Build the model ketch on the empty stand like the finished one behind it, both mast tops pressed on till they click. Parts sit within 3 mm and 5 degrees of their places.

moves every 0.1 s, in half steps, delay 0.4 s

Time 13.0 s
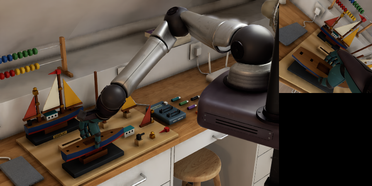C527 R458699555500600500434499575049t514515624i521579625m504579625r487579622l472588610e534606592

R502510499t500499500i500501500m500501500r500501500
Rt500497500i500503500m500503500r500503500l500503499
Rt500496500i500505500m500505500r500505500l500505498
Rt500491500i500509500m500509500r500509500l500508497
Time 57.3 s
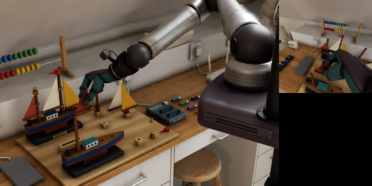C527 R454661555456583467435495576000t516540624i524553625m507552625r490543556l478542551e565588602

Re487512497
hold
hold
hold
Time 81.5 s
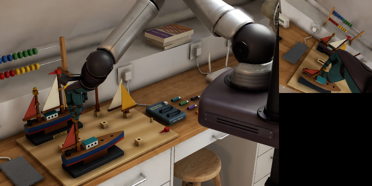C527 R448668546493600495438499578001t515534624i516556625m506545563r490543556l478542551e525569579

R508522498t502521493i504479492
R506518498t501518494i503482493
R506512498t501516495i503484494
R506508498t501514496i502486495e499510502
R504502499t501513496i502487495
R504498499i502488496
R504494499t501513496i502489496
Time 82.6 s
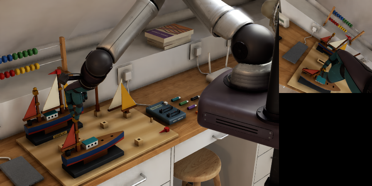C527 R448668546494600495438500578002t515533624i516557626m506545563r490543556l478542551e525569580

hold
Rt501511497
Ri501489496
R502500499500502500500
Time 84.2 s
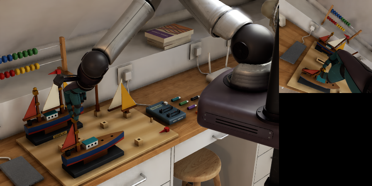C527 R447668546496600497442500582007t515530625i516560626m506545563r490543556l478542551e522569577

R521486517t500496500i500504500m500500502r500500502
R540474541t500499500i500501500r500500502l500500502
R561462570498500501500i500498500m500500502r500500502e582460539
R570460601497498503500m500500502r500500502l500500501e612458552
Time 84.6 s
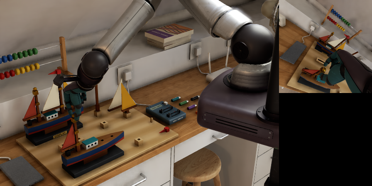C527 R447668546496600497442500582012t515527624i515566625m507543569r490540562l478540556e522569577

R566468625493498506500t500501500m500500502r500500502l500500502e631466559
R556480640493496510500m500500502e632478554
R545488645491496513500r500500501e628490547
R538496649491496513500m500501502e617500540
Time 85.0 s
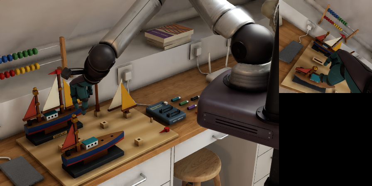C527 R453664552495600497442500582015t515525624i515568625m507543571r490540564l478539558e529565580

R532500651491498513500e607510534
R528504652491498513500e591518528
R524506651491498513500e579522523
R521510650491496513500e564526521
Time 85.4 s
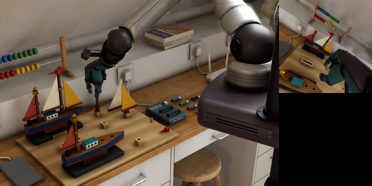C527 R462661575490599492440500580014t515526624i515567625m507543573r490540566l478539560e549560589

R519512650492496515500e551530519
R517516651492496515500e539540520
R515522651492498515500e532560524
R509528649491498513500e532594533
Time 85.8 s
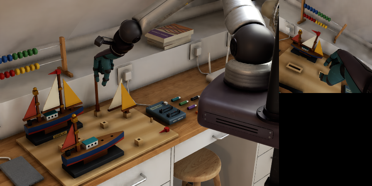C527 R465661599484598487439501579014t515526624i515567625m507544574r490540566l478539560e565562594

R503540643491496513500
R494554620493496512500
R485574587
R474586547
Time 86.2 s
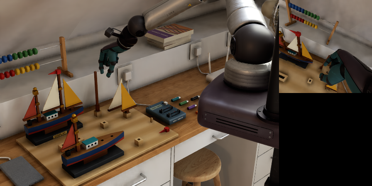C527 R468664623477595481438500578014t515526624i515567625m507544574r490540566l478539560e573568597

R465594508501500502500
R465584487
R471564479
R483538484
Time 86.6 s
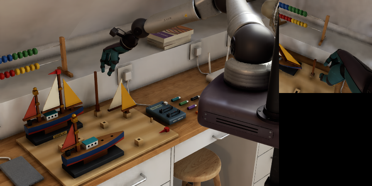C527 R467672642472593476437500577014t515526624i515567625m507544574r490540566l478539560e577590603

hold
hold
hold
hold
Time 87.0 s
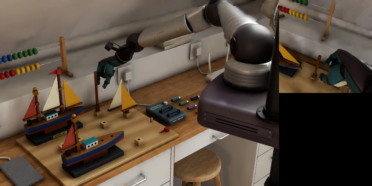C527 R461687642471593476436500577014t515526624i515567625m507544574r490540566l478539560e570601603

hold
hold
R499498496
hold
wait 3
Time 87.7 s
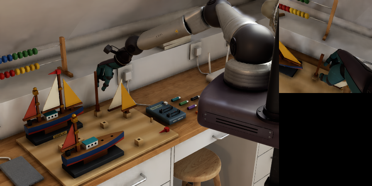C527 R460688641471593477436500577014t515526624i515567625m507544574r490540566l478539560e568602603

R498502494
R493508491t500505500i500495500
R487520485
R483528482498498501500
R483528482m500500499r500500499l501500499
R486522485t500499500m499500500r500500501l501500500
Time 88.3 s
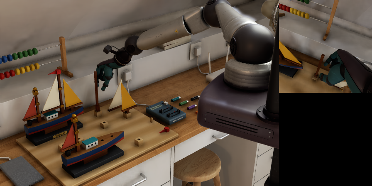C527 R460688641471593477436500577014t515526624i515567625m507544574r490540566l478539560e568602603

R493512491500500500500t500501500i500498500m500500499r500500499l500501499
Ri500499500m500500501r500500501l500501500
Ri500501500
Rt500505500i501495500
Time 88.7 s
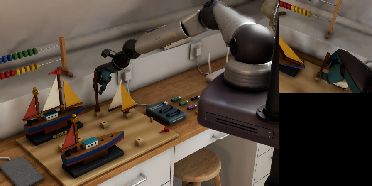C527 R457692639471593476436500577007t515531624i515563625m507544574r490540566l478539560e565605602

hold
Rt500505500l500499500
Rt500505500i500495500
Ri500495500
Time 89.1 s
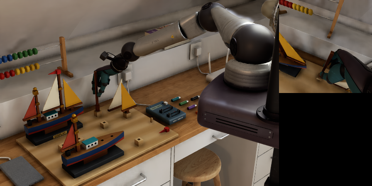C527 R456694638471593476436500577006t515531624i515562625m507544574r490540566l479540559e564606602

Rt500501499i500497499m500500499r500500499
Rt500501499m500500498r500500498l500501499
R501492498i500499499
R501484498m500500498r500501498l501501498
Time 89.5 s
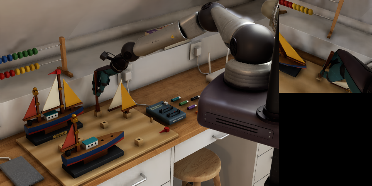C527 R456694638471593476436500577000t515536625i516557626m507544575r490540566l479539559e564605602

R501470498
R501460498
R499460498t500503499i500497499m500500499
R499466498
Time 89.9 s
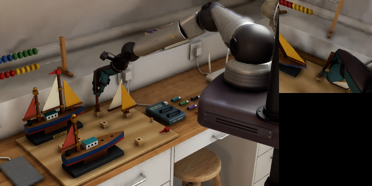C527 R456694638471593476436500577000t515536624i516556626m507544573r490540565l478539559e564605602

hold
R501490498
hold
hold
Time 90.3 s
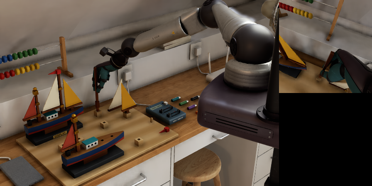C527 R456689638471593476436500577000t515536624i516556626m507544572r490541564l479540557e565602602

hold
R504488484
R505476465e495446497
R510466431502502499500e487402491
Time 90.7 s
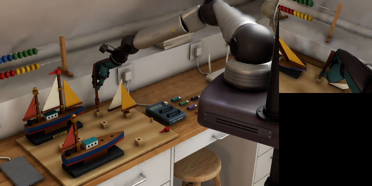C527 R456686638471593476436500577000t515536624i516556626m507544571r490541564l479540557e565600602

R516462400502504499500e490394488
R522466371e512420490
R525468358500504500500e539468499
R525470352e549502505
R523470352501504502500e543520507
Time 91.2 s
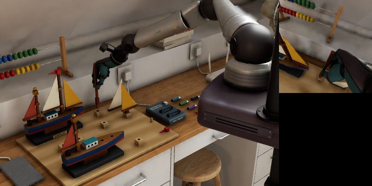C527 R457684634471593476436500577000t515536624i516556626m507544571r490541564l479540557e565593602

R520472351501504502500e531526506
R520474351501504502500
R520478351501504502500
R523484352500504500500e482526501
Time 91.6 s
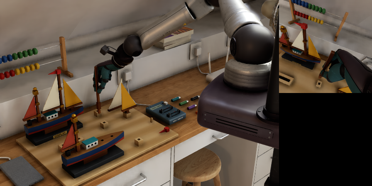C527 R460679613471593477438500578000t515536624i516556626m507544571r490541564l479540557e570584601

R521490359e476530503
R520496372500502500500
R515504398
R513510428
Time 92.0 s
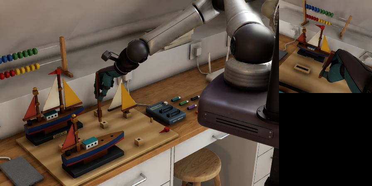C527 R464675589470593478440499580000t515536624i516556626m507544571r490541564l479540557e574588602

R507510459
hold
hold
hold
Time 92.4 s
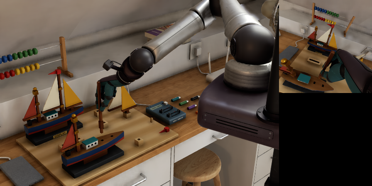C527 R467674568469593479441499581000t515536624i516556626m507544571r490541564l479540557e569593603

hold
R502504499
R502508499
R502510499
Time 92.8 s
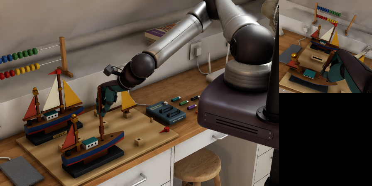C527 R467675563469593479441499581000t515536624i516556626m507544571r490541564l479540557e566595602

R501510498
R501510498
R502508499
R500506500
hold
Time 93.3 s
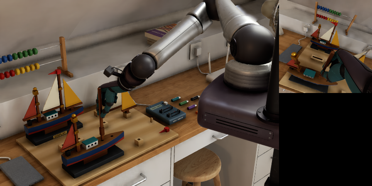C527 R467676563469593479441499581000t515536624i516556626m507544571r490541564l479540557e566596602

hold
hold
hold
hold
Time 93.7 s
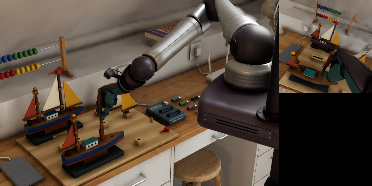C527 R467678562469593479441499581000t515536624i516556626m507544571r490541564l479540557e566597602

hold
R504498499
hold
hold
R502500499
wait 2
R502506499
R502514499e502520501
R502522499
R502522499
R501518498
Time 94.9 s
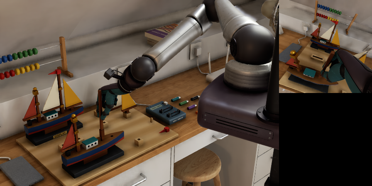C527 R467678563469593479441499581000t515536624i516556626m507544571r490541564l479540557e566597602

R501508498
hold
hold
Rt501502500i500498499
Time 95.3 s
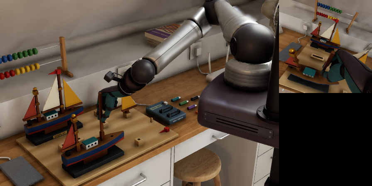C527 R468681563469593479441499581000t515536624i516556626m507544571r490541564l479540557e566600603

Rt500497501i500505501m499500503
Rt500483503i500519503m499501520
Rt499465502i502532503m498520544r500500501l500500501
Rt500458498i504539499m498552549r500500502
Rt501468496i506526498m501555533l500500502
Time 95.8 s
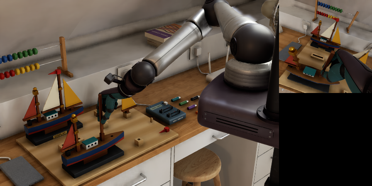C527 R468682563469593479441499581000t515536624i516556625m507544571r490541564l479540557e566601603

Rt501482496i506516497m502539511l500499501
Ri504509497m502519500r500499501l500499501
Rm501510499
R502498499t500504501i501499500m500497500
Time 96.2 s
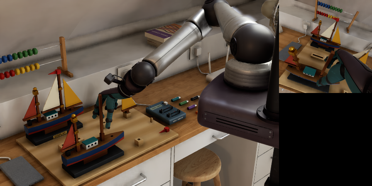C527 R468682563469593479441499581069t515499626i518593628m504574622r490541565l479540558e566601603

R507486504t500511501i501490500m500488500
R513468511t500513501m500488500
R527436522t499513500m500489500e542442501
R539406535t499511500i500493499m500488500e563412497
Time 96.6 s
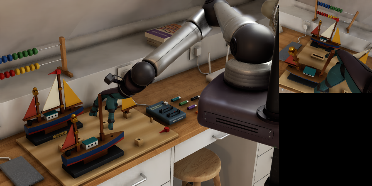C527 R468682563469593479441499581096t515488623i523602626m506604625r490540566l479539559e566601603

R550390552499500502500t500513500i500490500m500488500e595396490
R555390570495498505500t500513500i500489500m500488500e617390480
R557414592494498508500t500511500i500489500m500488500e627406471
R556440611492496508500t500510500i500488500m500488500e625426465
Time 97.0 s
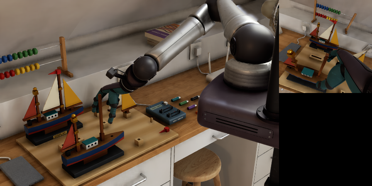C527 R470676565469593479441499581072t515503624i524592626m506590626r490540566l479539560e569597603

R550474627492496508500t500509500i500488500m500494500
R545500637491496511500t500508500i500494500m500495500
R539522641491498511500t500503500i500495500
R537538639491498511500t500499500i500498500m500499500e513476488
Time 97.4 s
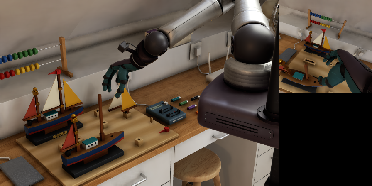C527 R478660577467591477441499580044t515517624i524578626m506574626r490540566l479539560e586580600

R534548636493498510500t500501499i500497499m500498499r500501499l500500499e476468494
R530554635493498510500t500502500i500499500m500500499r500501500l501500500
R528556636494498510500l501500500
R525556634494498510500m500501500l500500501
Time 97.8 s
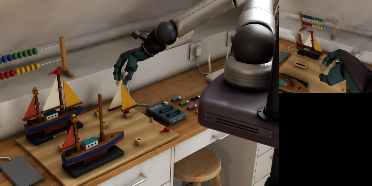C527 R485660598463588471439500579028t515525625i524568626m506568626r490540566l479539560e599572595

R523558633493498510500
R524562630493498510500
R522568629493498510500
R519572628493498510500
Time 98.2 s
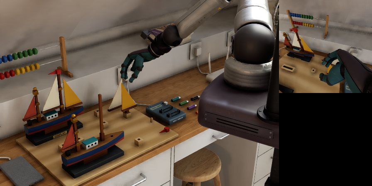C527 R489668618459585467438501579026t515526624i524567626m506567625r490541566l479539559e591565595

R514576625492498508500
R509580622494498508500
R498582604
R486582583499500504500
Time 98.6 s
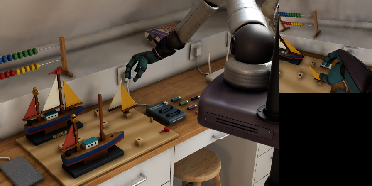C527 R493679642454580462437500578026t515526624i524567626m506568625r490541566l479539560e576571598

R468574542501500502500
R454564507
R451548482
R460532476
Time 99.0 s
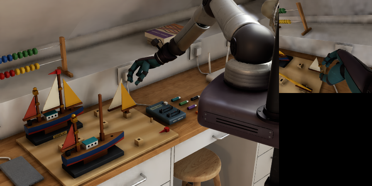C527 R494693662451577458436501577026t515526624i524567626m506568625r490541566l479539560e567594602

R474518480
hold
hold
hold
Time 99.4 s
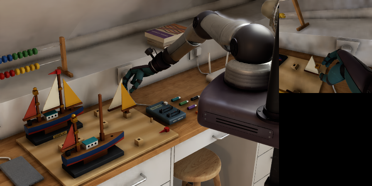C527 R487703664451576458435501576026t515526624i524567626m506568625r490541566l479539560e560612601

hold
hold
hold
hold
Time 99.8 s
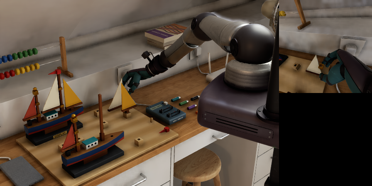C527 R485705662451576458436500577026t515526624i524567626m506568625r490541566l479539560e558613600

R499496496
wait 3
R496502493
R490508488t500503500i500497500m500496501
R479518479t500505499i499496499m500499500r500500499l500500499
R473524472t500503500i500497500m500497500r500499500
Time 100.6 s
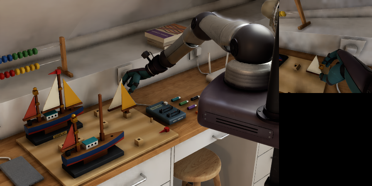C527 R484705662451576458436500577026t515526624i524567626m506568625r490541566l479539560e558613600

R473524472t500505499i500497499m500498499r500500499
R479520477t500499500i500501500m500501500r499500500
Rt500499500i500501500m500499500
R493506491r500500501l501500501
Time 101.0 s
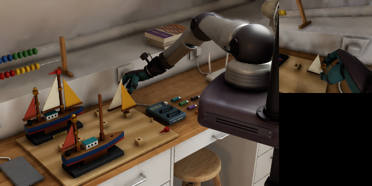C527 R482707660451576458436500577020t515529624i524564625m506566625r490541566l478539560e557614600

hold
Rt500504500i500495500m500496500
Rm500496500
Rt500504500i500495500m500496500
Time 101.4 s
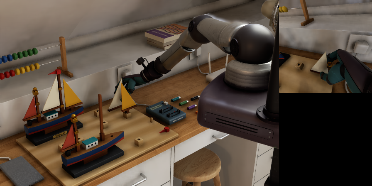C527 R479710657451576458436500577019t515530624i524564625m506565625r490540566l478539559e556615599

Rt500504500i500495500m500496500
Ri500495500m500496500
Rt500503500i500495500m500495500
Rt500504500i500494500m500495500
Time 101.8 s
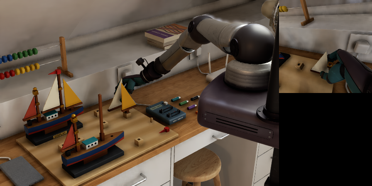C527 R479710657451576458436500577012t515533624i524560625m506561625r490540566l479539560e556616599

Ri500495500m500495500
Rt500504500m500496500
Rt500503499i499497499m500499499r500500499l500500499
Rt501509497i498496498m500498498r500500497l500500498
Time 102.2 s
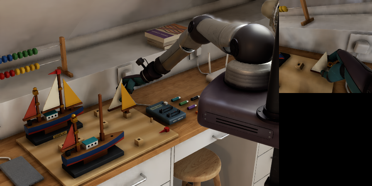C527 R479710657451576458436500577003t515536624i524555626m506556625r490540566l479539560e556616599

Rt501514495i498493497m499495497l500500497
R501496498t501514495r500500497
R501490498t501514495i498492497m499493497r500500497l501500497
R501480498r500500497
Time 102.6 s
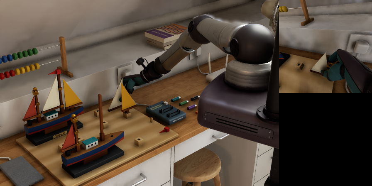C527 R479710657451576458436500577000t515537625i524552626m506553625r490540566l479539560e556616599

R501468498r500500497l501501498
R501458498t502514495m500494497r500500497l500500498
R501458498e497456505
R501466498r500501497l500500498e497466503
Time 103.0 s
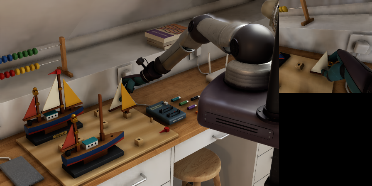C527 R479710657451576458436500577000t515539624i524552626m506553625r490540562l479539556e556615599

R501478498
hold
Rr499501498l500501499
hold
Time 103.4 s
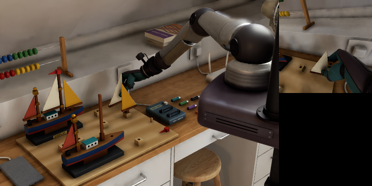C527 R479704657451577459436500577000t515539624i523552626m506553625r491540559l479539554e557609600

hold
R499480496r500502499l500501499
R500456494
R498418484500502500500
R496388472
